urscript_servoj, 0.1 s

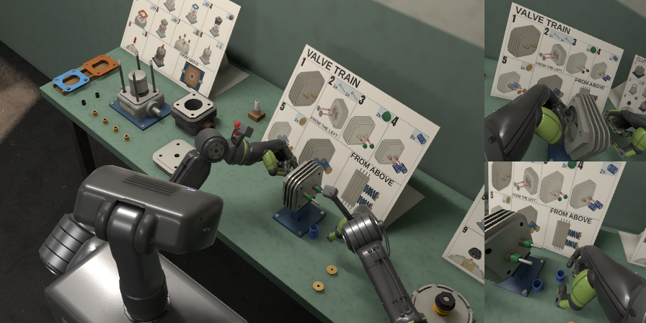R joints 62 31 -65 100 44 -65 80, 555 -23 55, 0 49 -87, 100 -9 -5, 22, tips 17 21 106, 17 72 108, 6 43 74, -10 40 66, -21 39 59. L joints 30 16 -4 102 48 -73 45, 576 124 116, 13 -82 -56, -99 -16 0, 0, tips 21 -44 80, 16 -52 126, 6 -44 74, -10 -40 66, -22 -39 60. Torso joints 375. Base. Camera -231 -403 1127, 53 46 -71, 65 -76 0
servoj([1.0783, 0.5374, -1.1362, 1.7441, 0.7623, -1.1428, 1.3891]) # right
rq_move(198) # right
set_thumb([0.017, 0.021, 0.106]) # right
set_index([0.017, 0.072, 0.108]) # right
set_middle([0.006, 0.043, 0.074]) # right
set_ring([-0.010, 0.040, 0.066]) # right
set_little([-0.021, 0.039, 0.059]) # right
servoj([0.5285, 0.2740, -0.0669, 1.7851, 0.8344, -1.2705, 0.7872]) # left
rq_move(255) # left
set_thumb([0.021, -0.044, 0.080]) # left
set_index([0.016, -0.052, 0.126]) # left
set_middle([0.006, -0.044, 0.074]) # left
set_ring([-0.010, -0.040, 0.066]) # left
set_little([-0.022, -0.039, 0.060]) # left
set_torso([0.375])
set_base([0.000, 0.000, 0.0000])

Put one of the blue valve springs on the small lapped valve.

servoj([1.0901, 0.5325, -1.1656, 1.7569, 0.7161, -1.1665, 1.3640]) # right
set_little([-0.021, 0.039, 0.060]) # right
servoj([0.5281, 0.2727, -0.0686, 1.7855, 0.8335, -1.2701, 0.7878]) # left
set_index([0.016, -0.049, 0.125]) # left
set_ring([-0.010, -0.040, 0.067]) # left
set_base([0.000, 0.000, -0.0004])
